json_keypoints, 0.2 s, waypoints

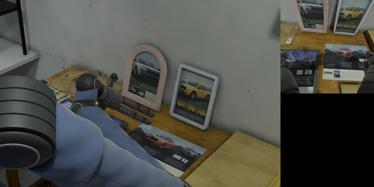R 844 -483 119, 51 -49 -71, -68 -73 1, 152, tips 0 -119 157, 15 118 161, -15 118 160. Camera -600 -374 1064, 85 -10 -52, -11 -99 1
{"arm": {"points": [782.4, -424.8, 203.4, 902.9, -420.4, 118.1, 785.3, -546.3, 119.4], "thumb": [0.0, -118.9, 156.7], "index": [15.2, 117.6, 160.5], "middle": [-15.2, 118.4, 160.1]}}

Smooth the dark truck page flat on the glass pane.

{"arm": {"points": [775.5, -451.7, 200.3, 896.1, -448.2, 115.0, 777.5, -573.2, 116.2], "thumb": [0.0, -118.6, 157.3], "index": [15.2, 118.2, 160.4], "middle": [-15.2, 118.8, 160.3]}}
